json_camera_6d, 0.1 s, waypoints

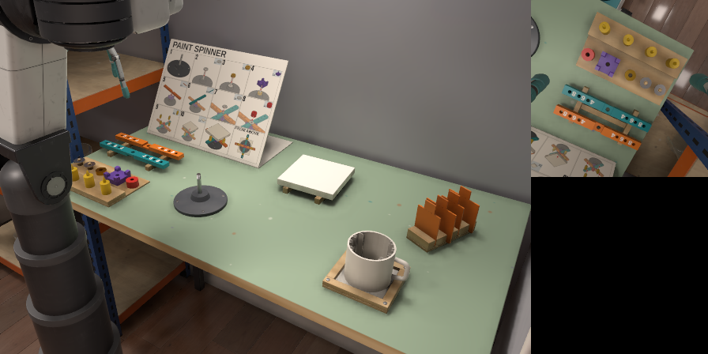R -409 -228 1189, 0 86 51, -81 -30 51, 175, tips 0 -95 200, 83 48 200, -83 48 200. Base. Camera 651, 0 -86 -51
{"arm": {"position": [-0.409, -0.228, 1.189], "rotation": [-0.593, 0.406, -0.695, -0.805, -0.304, 0.509], "gripper": 0.175, "thumb": [0.000, -0.095, 0.200], "index": [0.083, 0.048, 0.200], "middle": [-0.083, 0.048, 0.200]}, "base": [0.000, 0.000, 0.000]}

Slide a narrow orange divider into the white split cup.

{"arm": {"position": [-0.335, -0.208, 1.162], "rotation": [-0.741, 0.336, -0.581, -0.671, -0.379, 0.637], "gripper": 0.145, "thumb": [0.000, -0.076, 0.200], "index": [0.067, 0.039, 0.200], "middle": [-0.067, 0.039, 0.200]}, "base": [0.000, 0.000, 0.000]}
